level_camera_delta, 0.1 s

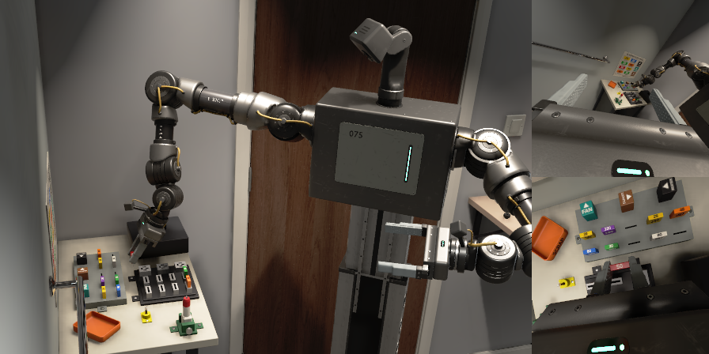R -343 1008 1677, -48 86 -14, -28 0 96, 30. L 277 656 1164, -96 7 27, 25 -23 94, 110. Base. Camera 1108, 2 40 92, 100 -5 0

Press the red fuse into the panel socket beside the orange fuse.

R546500483500500500470 L499500500
